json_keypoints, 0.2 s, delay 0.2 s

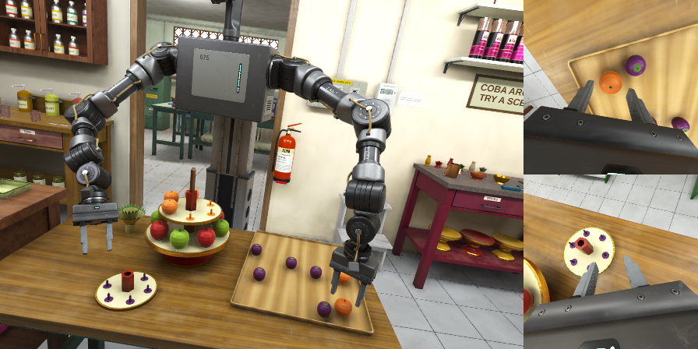R 606 -116 97, 48 46 -74, 69 -72 0, 47. L 475 558 66, 0 0 -100, -37 -93 0, 59. Base. Camera 1208 440 578, -94 -20 -29, -25 96 13
{"right": {"points": [548.3, -171.6, 186.1, 583.2, -92.3, 96.7, 629.3, -140.3, 96.9]}, "left": {"points": [474.7, 557.4, 185.6, 460.2, 520.9, 65.6, 489.2, 594.3, 65.7]}, "base": [0.0, 0.0, 0.000]}

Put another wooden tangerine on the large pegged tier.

{"right": {"points": [548.6, -171.8, 185.9, 583.5, -92.5, 96.5, 629.6, -140.5, 96.7]}, "left": {"points": [474.8, 557.4, 144.5, 460.3, 520.9, 24.4, 489.2, 594.4, 24.6]}, "base": [-0.1, 0.0, 0.000]}
